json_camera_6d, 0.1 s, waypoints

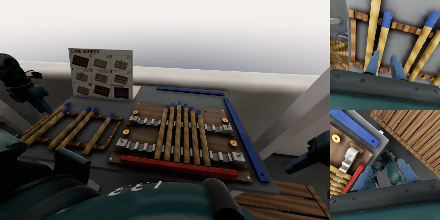R 335 162 251, -1 74 67, 69 49 -53, 61. L -552 1 508, 0 75 66, 99 8 -10, 27. Base. Head 22 42. Camera 425, 0 -74 -67
{"right": {"position": [0.335, 0.162, 0.251], "rotation": [0.723, -0.458, 0.517, 0.690, 0.492, -0.530], "gripper": 0.061}, "left": {"position": [-0.552, 0.001, 0.508], "rotation": [0.124, -0.653, 0.747, 0.992, 0.079, -0.096], "gripper": 0.027}, "base": [0.000, 0.000, 0.000], "head": [0.382, 0.732]}

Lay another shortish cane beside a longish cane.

{"right": {"position": [0.335, 0.161, 0.251], "rotation": [0.723, -0.458, 0.517, 0.690, 0.492, -0.531], "gripper": 0.061}, "left": {"position": [-0.598, 0.002, 0.520], "rotation": [0.124, -0.658, 0.743, 0.992, 0.085, -0.090], "gripper": 0.027}, "base": [0.000, 0.000, 0.000], "head": [0.365, 0.732]}
